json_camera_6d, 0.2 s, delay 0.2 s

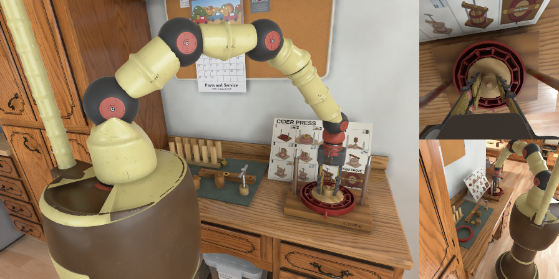R 464 194 1012, 9 91 40, 86 13 -49, 38. Base. Camera 699, -9 -92 -39
{"arm": {"position": [0.464, 0.194, 1.012], "rotation": [0.498, -0.385, 0.777, 0.863, 0.130, -0.489], "gripper": 0.038}, "base": [0.000, 0.000, 0.000]}

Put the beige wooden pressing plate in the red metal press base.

{"arm": {"position": [0.464, 0.194, 1.011], "rotation": [0.498, -0.385, 0.777, 0.863, 0.130, -0.489], "gripper": 0.050}, "base": [0.000, 0.000, 0.000]}
